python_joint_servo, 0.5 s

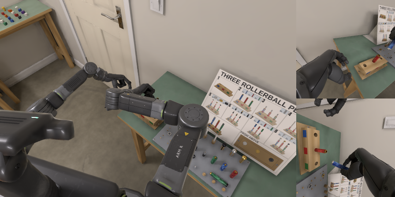R joints 92 14 -93 100 34 -114 50, 525 -96 154, 13 -73 -67, 99 16 2, 3, tips 16 32 124, 16 58 126, 7 44 67, -10 41 59, -22 40 54. L joints 67 25 -54 51 104 -64 -11, 615 90 59, -37 -56 -74, -84 55 1, 30, tips 15 -25 124, 23 -69 125, 6 -69 125, -10 -40 66, -21 -39 60. Torso joints 244. Base. Camera 17 -259 868, 57 21 -79, 29 -96 -5
right.servo_j([1.608, 0.242, -1.626, 1.748, 0.593, -1.991, 0.878])
right.gripper.move(0.003)
right.move_thumb(0.016, 0.032, 0.124)
right.move_index(0.016, 0.058, 0.126)
right.move_middle(0.007, 0.044, 0.067)
right.move_ring(-0.010, 0.041, 0.059)
right.move_little(-0.022, 0.040, 0.054)
left.servo_j([1.173, 0.428, -0.940, 0.898, 1.810, -1.125, -0.188])
left.gripper.move(0.030)
left.move_thumb(0.015, -0.025, 0.124)
left.move_index(0.023, -0.069, 0.125)
left.move_middle(0.006, -0.069, 0.125)
left.move_ring(-0.010, -0.040, 0.066)
left.move_little(-0.021, -0.039, 0.060)
torso.move(0.244)
base.move(0.000, 0.000, 0.000)

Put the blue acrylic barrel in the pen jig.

right.servo_j([1.598, -0.117, -1.782, 1.372, 0.405, -1.919, 0.618])
right.gripper.move(0.000)
right.move_thumb(0.017, 0.044, 0.121)
right.move_index(0.018, 0.047, 0.122)
right.move_middle(0.007, 0.044, 0.064)
right.move_ring(-0.010, 0.043, 0.056)
right.move_little(-0.021, 0.042, 0.051)
left.servo_j([1.176, 0.430, -0.941, 0.905, 1.808, -1.125, -0.181])
left.move_thumb(0.015, -0.024, 0.124)
left.move_middle(0.006, -0.070, 0.125)
left.move_ring(-0.010, -0.040, 0.067)
left.move_little(-0.022, -0.039, 0.060)
torso.move(0.243)
